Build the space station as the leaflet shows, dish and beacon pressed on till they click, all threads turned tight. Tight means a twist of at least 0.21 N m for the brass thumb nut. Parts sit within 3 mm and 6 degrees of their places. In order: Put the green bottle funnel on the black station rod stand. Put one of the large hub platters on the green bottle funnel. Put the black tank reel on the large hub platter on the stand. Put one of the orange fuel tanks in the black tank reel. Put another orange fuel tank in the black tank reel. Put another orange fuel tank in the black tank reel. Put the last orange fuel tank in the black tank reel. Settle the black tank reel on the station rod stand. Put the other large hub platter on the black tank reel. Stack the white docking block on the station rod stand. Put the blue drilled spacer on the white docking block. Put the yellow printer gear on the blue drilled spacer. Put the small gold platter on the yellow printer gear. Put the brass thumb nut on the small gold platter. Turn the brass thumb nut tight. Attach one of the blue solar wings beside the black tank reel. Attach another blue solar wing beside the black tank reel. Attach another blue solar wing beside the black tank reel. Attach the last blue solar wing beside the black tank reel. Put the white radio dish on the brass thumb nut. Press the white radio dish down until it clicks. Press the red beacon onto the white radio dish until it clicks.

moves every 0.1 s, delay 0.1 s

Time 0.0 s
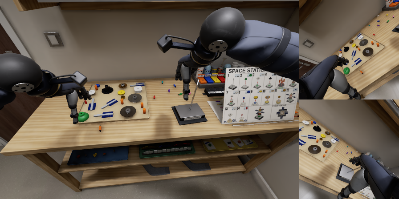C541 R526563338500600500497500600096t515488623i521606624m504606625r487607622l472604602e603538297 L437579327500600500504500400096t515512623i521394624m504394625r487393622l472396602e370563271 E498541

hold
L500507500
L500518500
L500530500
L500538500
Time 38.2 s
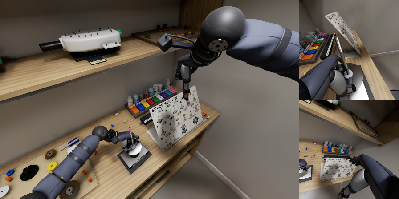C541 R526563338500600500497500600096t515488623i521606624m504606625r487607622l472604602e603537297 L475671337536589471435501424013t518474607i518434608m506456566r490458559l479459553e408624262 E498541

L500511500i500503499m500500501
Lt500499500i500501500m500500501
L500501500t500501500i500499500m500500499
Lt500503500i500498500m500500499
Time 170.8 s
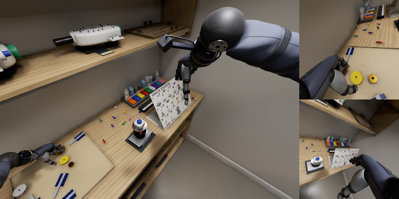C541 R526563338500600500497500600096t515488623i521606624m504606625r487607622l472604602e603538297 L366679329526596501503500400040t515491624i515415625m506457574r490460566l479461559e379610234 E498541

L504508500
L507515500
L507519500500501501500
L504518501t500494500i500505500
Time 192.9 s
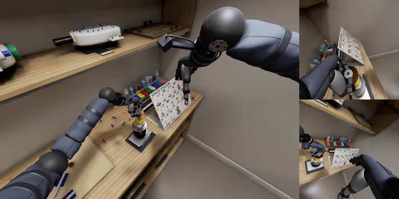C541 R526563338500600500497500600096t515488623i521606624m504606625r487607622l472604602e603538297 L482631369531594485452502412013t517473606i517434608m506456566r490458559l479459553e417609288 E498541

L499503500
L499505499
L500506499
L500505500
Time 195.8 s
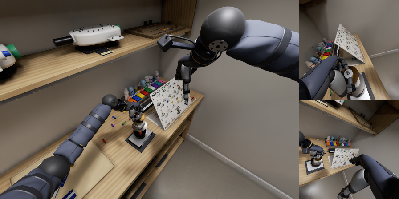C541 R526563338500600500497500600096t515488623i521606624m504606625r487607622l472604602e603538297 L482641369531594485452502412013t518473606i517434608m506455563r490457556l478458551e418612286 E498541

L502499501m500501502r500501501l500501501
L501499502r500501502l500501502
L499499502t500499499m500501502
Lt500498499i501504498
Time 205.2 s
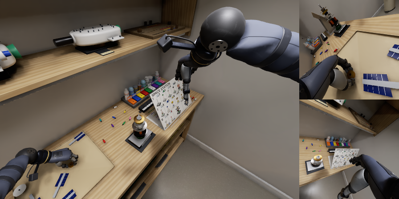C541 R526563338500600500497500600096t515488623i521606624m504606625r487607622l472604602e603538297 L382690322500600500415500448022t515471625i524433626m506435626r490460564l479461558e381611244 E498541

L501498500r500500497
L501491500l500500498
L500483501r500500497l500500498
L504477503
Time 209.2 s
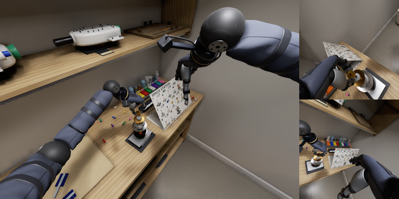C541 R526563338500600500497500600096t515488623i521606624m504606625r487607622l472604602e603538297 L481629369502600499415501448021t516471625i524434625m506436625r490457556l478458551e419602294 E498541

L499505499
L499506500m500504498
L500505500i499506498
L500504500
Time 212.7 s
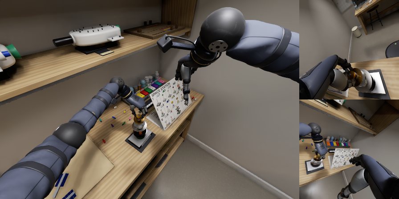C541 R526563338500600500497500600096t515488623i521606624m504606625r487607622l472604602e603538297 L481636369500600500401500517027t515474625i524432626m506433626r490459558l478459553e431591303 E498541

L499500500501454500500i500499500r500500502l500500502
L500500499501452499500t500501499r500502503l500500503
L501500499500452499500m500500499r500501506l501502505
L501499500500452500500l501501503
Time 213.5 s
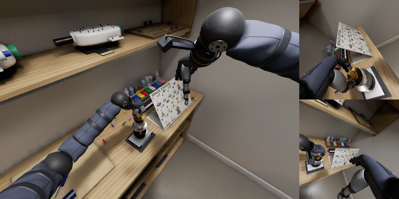C541 R526563338500600500497500600096t515488623i521606624m504606625r487607622l472604602e603538297 L481636369500600500462500408032t515477624i524429626m506430625r490460565l478460558e421611288 E498541

L501500500499451500500
L501501500499452501500
L501500500499457501500t500496500i500506499m500504500
L500500499499466501500e528491509
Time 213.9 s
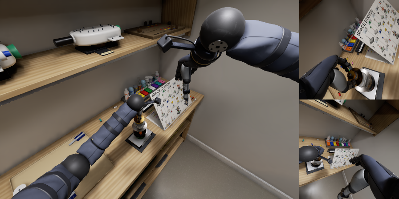C541 R526563338500600500497500600096t515488623i521606624m504606625r487607622l472604602e603538297 L481636369501600500523500403032t515477624i524429626m506430625r490460566l479461559e437613289 E498541

L500500499t500496500m500504500e507490510
L500500500500506501500t500499500i499500500m501500500e488495505
L499501499500525501500t501494499i499503499m500502499r500500499l500500499
L499501499500539500500t501487496i499507498m500506498r500500497l500500497
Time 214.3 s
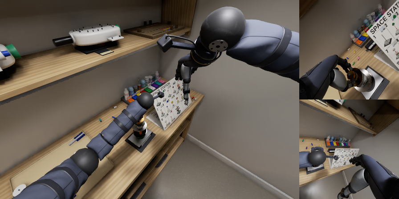C541 R526563338500600500497500600096t515488623i521606624m504606625r487607622l472604602e603538297 L481636369500600500554500416025t515474624i524434625m506433625r490460566l479461559e440610292 E498541

L500500499500546500500t501481495i499510498m499509497
L500500500500548500500t500483495r500500497e460495497
L499500500500549500500t499483495i499510498m500509497r500500497l501499498
L499500500500549499500l501499498
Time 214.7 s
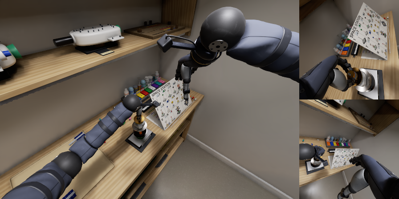C541 R526563338500600500497500600096t515488623i521606624m504606625r487607622l472604602e603538297 L482636369499600500494500400021t517471624i523435625m506435625r490460563l479461557e425611290 E498541

L499500500499548499500r500500497l501499498
L500500500499548500500i499509497r500500497l500500498
L500500500500549500500
L500500500500549499500t499484495i499508497m500508497r500499498l500500498
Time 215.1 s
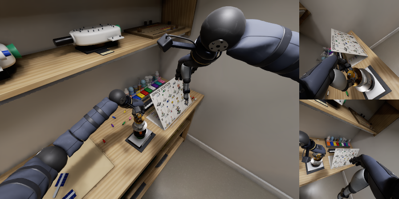C541 R526563338500600500497500600096t515488623i521606624m504606625r487607622l472604602e603538297 L482636369499600500430499429021t516471624i523436625m506435625r490460560l479460554e416604292 E498541

L500500500500548499500
L500499500500548499500
L500499500500543500500t499492498i499504499m500504499
L501499500500534500500t501500500i500501500m500501500r500501501l500500501
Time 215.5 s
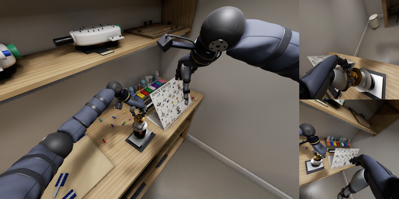C541 R526563338500600500497500600096t515488623i521606624m504606625r487607622l472604602e603537297 L482636369500600500400500492021t516471624i524436625m506435625r490459558l479460552e423595300 E498541

Lt500501500i500499500m500498500
L500499500500495500500t500502500i500497500m500497500
L499500500500475500500t499502500i500496500m500496500
L498501500500461500500
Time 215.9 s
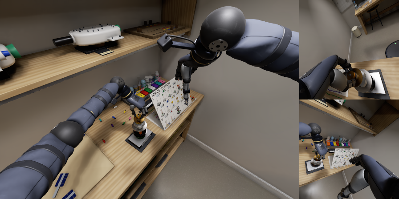C541 R526563338500600500497500600096t515488623i521606624m504606625r487607622l472604602e603537297 L481636369500600500402500517026t517475624i524435625m506433625r490460559l478460553e429590304 E498541

L499500499500454500500m500499500
L500499499500452500500i500499500r500500502l500500502
L501500499500452500500i500499500m500499500r500500503l501502503
L501500500500452500500t499501500i500499500r500500503l501502503
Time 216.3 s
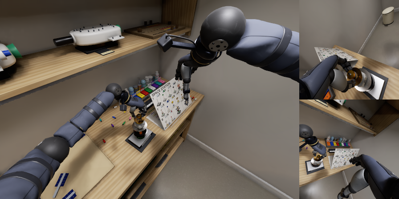C541 R526563338500600500496500600096t515488623i521606624m504606625r487607622l472604602e604538297 L482636369499600500411499455029t516476624i524432625m506431625r490460559l478460553e418600295 E498541

L501500500500452500500i500499500l501501503
L501500500500451500500r500500502l500500502
L501500500500451500500r500500502
L500500500500451500500r500500502l500500502
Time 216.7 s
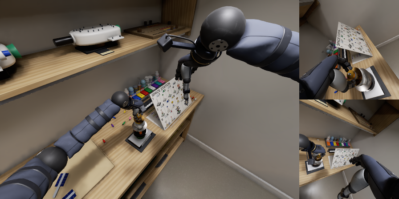C541 R526563338500600500497500600096t515488623i521606624m504606625r487607622l472604602e603538297 L481636369500600500462499408031t515476624i524430625m506430625r491460562l479461557e418606291 E498541

L500500500500452500500r500500502
L500501500500452501500
L501500500499457501500t500495500i500504500m500504500r499499502
L501500500499466501500
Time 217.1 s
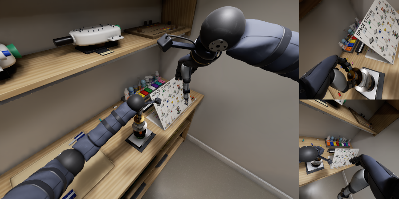C541 R526563338500600500497500600096t515488623i521606624m504606625r487607622l472604602e603538297 L481636369501600500523500403031t515477624i524430625m506430625r491460565l479461559e432610292 E498541

Lt500495500i500504500m500504500
L499501499500505501500t500498500i499500500m500501500
L499500499500525500500t501492498i499503499m500503499r500500498l500499499
L499501499499539500500t501484495i499506498m500507497r500500497l501500497
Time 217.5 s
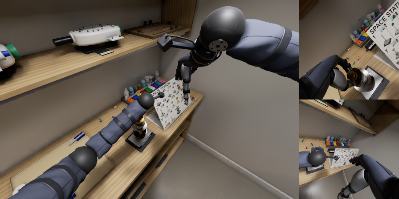C541 R526563338500600500497500600096t515488623i521606624m504606625r487607622l472604602e603537297 L481636369500600500554500416024t515473625i524434625m506433625r490460566l479461559e439609293 E498541

L498501500499546500500t500481494i499508498m500508497
L499500500500548500500i499509498m500509497r500500497l501499497e459494496
L499500500500549500500r500500497l501499497
L499500501500549499500
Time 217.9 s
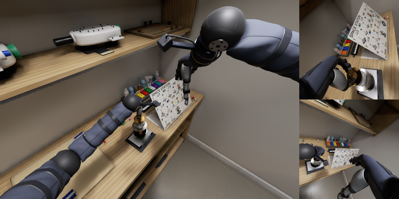C541 R526563338500600500497500600096t515488623i521606624m504606625r487607622l472604602e603538298 L482636369499600500494500400021t517470624i523435625m507434625r490460563l479461556e424609291 E498541

L499500501500549499500r500500497l500500498
L499500500500549499500
L499500501500549499500t499482494r500499497l500500498
L500500501500548499500
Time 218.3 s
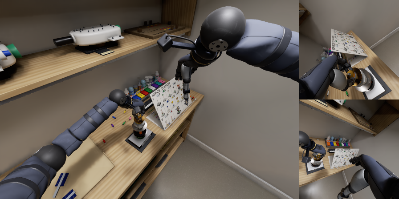C541 R526563338500600500497500600096t515488623i521606624m504606625r487607622l472604602e603538297 L482636369499600500430499429021t516471624i523435625m507434625r490460560l479460554e415603292 E498541

L500500501500548500500
L500500501500549500500r500499498l500499499
L501500501500544499500t499491498i500504499m500504499r500500499
L501499500500534499500t500501500i500501500m500501500r500500501l500500501
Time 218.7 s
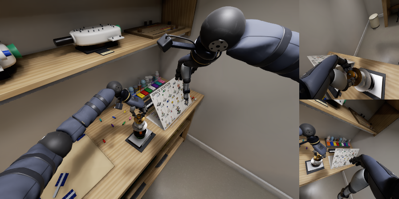C541 R526563338500600500497500600096t515488623i521606624m504606625r487607622l472604602e603538298 L481636369499600500400499492021t516470624i523435625m507434625r490459557l479460552e423594301 E498541

L501499500500522499500t500501500i500498500m500498500l500501501
Lt500502500i500497500m500497500r500500501
L500500500500503500500t499502500i500496500m500496500
Li500498500m500498500
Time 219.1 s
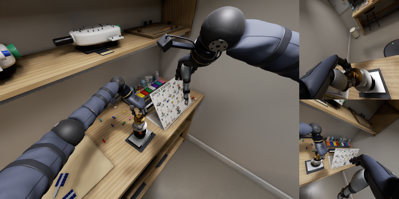C541 R526563338500600500497500600096t515488623i521606624m504606625r487607622l472604602e603537297 L481636369500600500403500526025t517474624i523434625m507433625r490459558l478460553e432587305 E498541

hold
L501500500500495500500
L501500501499485501500
L499501501499473501500
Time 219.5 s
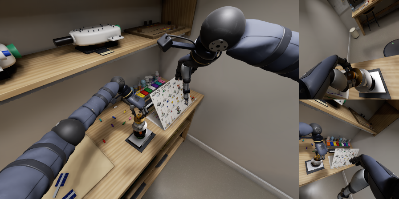C541 R526563338500600500497500600096t515488623i521606624m504606625r487607622l472604602e603538297 L482636369500600501403500524029t516475624i523432625m507431625r490459558l478460553e431588305 E498541

L499500500500461500500
L499500499500454499500
L500500499500452499500t499500500i500499500r500501503l501501503
L501500499500452500500t499501500m500499500r500502503
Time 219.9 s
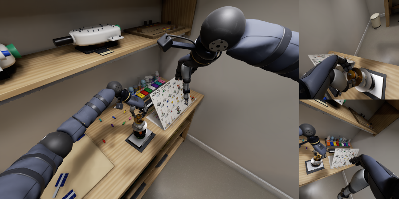C541 R526563338500600500496500600096t515488623i521606624m504606625r487607622l472604602e603538297 L481636369499600500404499472029t516476624i523432625m507431625r490459558l478460553e419597298 E498541

L501499499500452500500r500501506
L501499500500452499500i500499500l500500502
L501500500500451499500
L501501500500451500500l500500502
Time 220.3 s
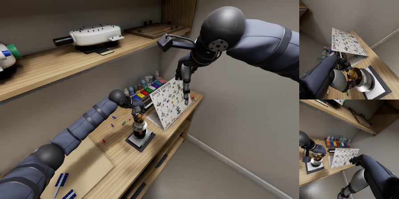C541 R526563338500600500497500600096t515488623i521606624m504606625r487607622l472604602e603538297 L481636369500600500446500416031t515476624i523430625m507430625r490461564l479461556e415604292 E498541

L500500500500452500500r500499501
L500500500499452500500l501500502
L500500500499451501500
L501501500499456501500t500495500i500504500m500504500r500500501l500500502
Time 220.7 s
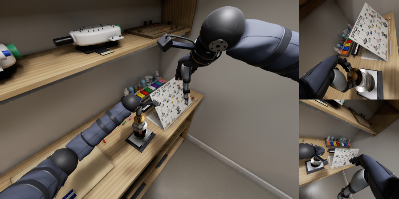C541 R526563338500600500497500600096t515488623i521606624m504606625r487607622l472604602e603538297 L482636369502600500514500401031t515476624i523430625m507430625r490460565l479461558e427609291 E498541

L501500500499466501500
L500500499499484501500i500504500m500504500
L499500499500506501500t500498499i500499500m499500500e492498501
L498501499500525500500t500493498i500501500m499502499r500500498l500499499
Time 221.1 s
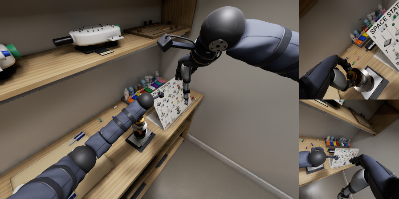C541 R526563338500600500497500600096t515488623i521606624m504606625r487607622l472604602e603537297 L481636369501600500558500419025t515473625i523434625m507433625r490460566l478461560e439609293 E498541

L497501499499538500500t501488497i499504499m500505498r500500497l501500497
L498501499499546500500t500485496i499506499m500506498l501499497
L498500500500549500500t499484495i499506498m500507498r500500497
L498500501500549500500t499483495i499507498r500500497l501500497
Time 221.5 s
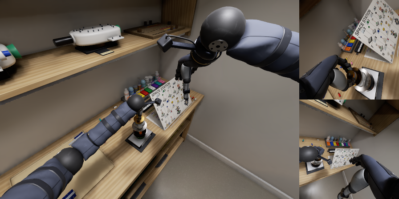C541 R526563338500600500497500600096t515488623i521606624m504606625r487607622l472604602e603538297 L482636369500600499521499402022t517471624i523434625m506434625r490460564l479461558e427609292 E498541

L498500501500549500500m500508497l500500498e470485501
L498500501500549499500r500500497l500500498
L499500501500548499500r500500497l500500498
L499500501500548499500l500499498
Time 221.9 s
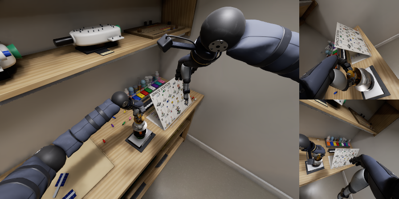C541 R526563338500600500497500600096t515488623i521606624m504606625r487607622l472604602e603538297 L482637369499600499443499418021t517470624i523434625m506434625r491460561l479460555e415604292 E498541

L499500501500549499500r499499497l500499498
L500500501500549499500
L500500501500549499500
L500499501500544499500t499492498i500503499m500504499
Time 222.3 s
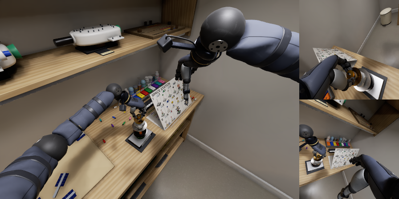C541 R526563338500600500497500600096t515488623i521606624m504606625r487607622l472604602e603538297 L481637369499600499403499474021t517470624i523434625m506434624r490459557l479459552e419596298 E498541

L501499501500534499500t499500500i500501500m500501500r501501501l500500501
L501499500t500502500i500499500m500499500
L501499500500495500500t500502500i500497500m500497500
L500500500500476500500t499501500
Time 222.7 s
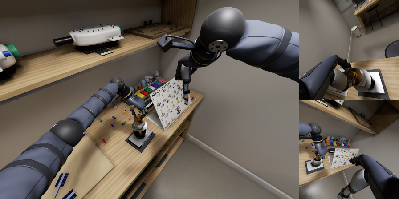C541 R526563338500600500497500600096t515488623i521606624m504606625r487607622l472604602e603538297 L481636369499600500402500521024t518473624i523434625m506433625r491460558l478459553e430588305 E498541

L499500500500462500500i500499500m500499500
L499500499500455500500
L500500499500452499500t499502500m500499500r500500502l500500501
L501500499500452499500m500499500
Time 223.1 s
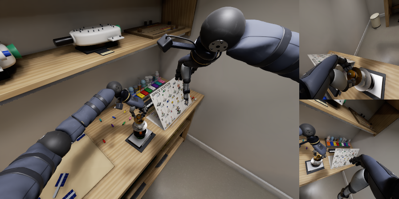C541 R526563338500600500496500600096t515488623i521606624m504606625r487607622l472604602e604538297 L481636369499600499404499472028t517474624i524431625m506431625r491460558l478459553e419596298 E498541

L502499499500452499500
L501499500500452500500l501501501
L500500500500451500500i500499500r499500502l501501503
L500500500500451500500t499501500l501501503
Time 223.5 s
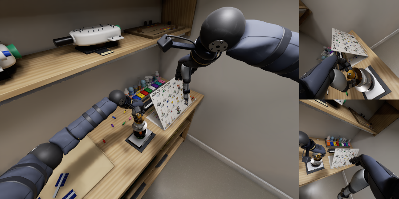C541 R526563338500600500497500600096t515488623i521606624m504606625r487607622l472604602e603538297 L481636369500600499445499416030t517476624i523432625m506430625r491460560l478460554e414603292 E498541

L501500500500451500500r499500503l500500502
L501500501500451500500i500499500r500500502l500500502
L500501500499452501500r500500502
L500501500499457501500t499495500i500504500m500504500r500500503l500501502
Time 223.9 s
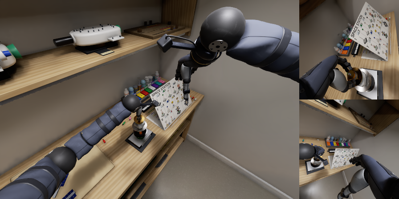C541 R526563338500600500497500600096t515488623i521606624m504606625r487607622l472604602e603538297 L481636369501600500515500401031t516476624i523431625m506430625r490460563l479460557e426608292 E498541

L500500500500466501500i500504500
Lm500504500
L500500500499505501500t501498499i500499500m500499500
L499501500499525500500t502491497i500502499m500502499r500499498l501499499e475500498
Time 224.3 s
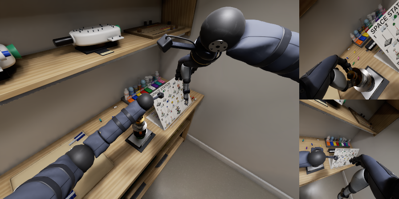C541 R526563338500600500497500600096t515488623i521606624m504606625r487607622l472604602e603538297 L481636369501600501558500419025t514474625i523434625m506434625r490460566l478461559e438608294 E498541

L499501500500539500500t502485496i499505499m500505498r500500497l501499497
L499500500500546500500t501483495i499507498m500507497
L499500500500549500500t500482495i499508498r500500497l501500497
L499500500500549500500r500500497
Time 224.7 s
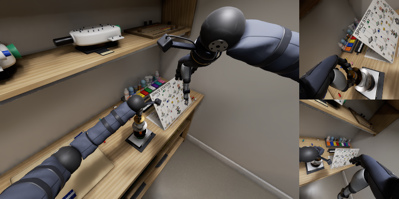C541 R526563338500600500496500600096t515488623i521606624m504606625r487607622l472604602e603538297 L482636369500600500521500402022t516472624i523434625m506435624r490460564l479460557e425608292 E498541

L500499500500549499500i499509498m499507498l500500498
L500500500500549499500r500500497l500500498
L500500500500549499500t500483495l500500498
L500500500500548500500
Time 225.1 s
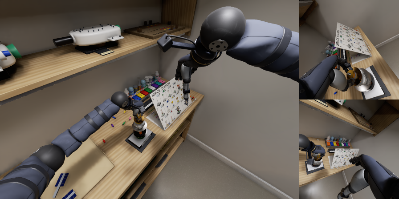C541 R526563338500600500497500600096t515488623i521606624m504606625r487607622l472604602e603538297 L481637369500600499443499418021t515471624i523434625m506435624r490460560l479460554e414603292 E498541

L500500500500548500500r500499498l500499498
L500500500500548499500
L500500500499549499500
L501500500500544500500t500491498i500505499m500504499
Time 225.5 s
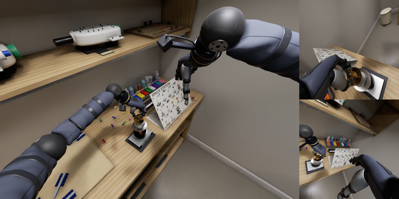C541 R526563338500600500497500600096t515488623i521606624m504606625r487607622l472604602e603538297 L481637369499600500403499474021t515470624i523434625m506435624r490460558l479460552e418595298 E498541

L501499500501534500500t501500500i500500501m500501500r500501501l500501501
L501499499501521500500t500501500i500498500m500498500
L500500499500509500500t500502500i500497500m500497500
Lm500497500
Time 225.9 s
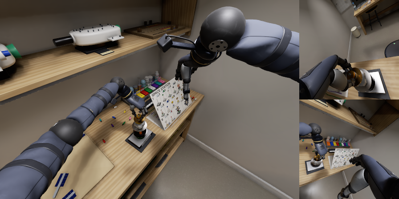C541 R526563338500600500497500600096t515488623i521606624m504606625r487607622l472604602e603538297 L481636369500600500403500525024t516473624i524433626m506434625r490460558l478460552e431587305 E498541

Lm500498500
hold
hold
hold
L500501501
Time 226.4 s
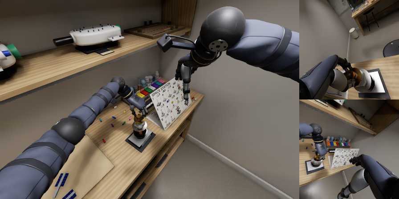C541 R526563338500600500497500600096t515488623i521606624m504606625r487607622l472604602e603538297 L481636369500600500404500527028t515474624i524431625m506431625r490461558l478460553e432586306 E498541

hold
hold
Lt500501500r500500502l501500502
Lt500502500
L500500500500499500500i500499500m501499501r500499504l500500504
